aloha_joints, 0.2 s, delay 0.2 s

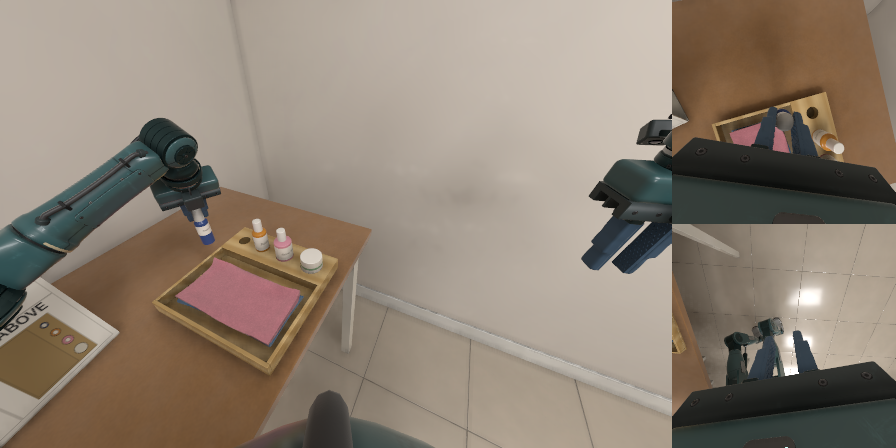R joints 131 81 -102 121 -69 110 -126, 321 -352 284, 0 1 -100, -18 -98 -1, 26. L joints 70 41 -54 89 48 -103 68, 585 309 181, 35 25 -90, 58 -81 0, 21. Torso joints 344. Base. Camera 116 -2 505, 79 -2 -61, -2 -100 0
[1.220, 0.722, -0.948, 1.552, 0.836, -1.794, 1.179, 0.19, 2.283, 1.407, -1.785, 2.113, -1.203, 1.919, -2.203, 0.24, 0.344, 0.000, 0.000, 0.000]

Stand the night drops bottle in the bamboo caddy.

[1.260, 0.489, -1.012, 1.238, 0.741, -1.668, 1.121, 0.00, 2.283, 1.407, -1.784, 2.113, -1.203, 1.919, -2.203, 0.24, 0.344, 0.000, 0.000, 0.000]
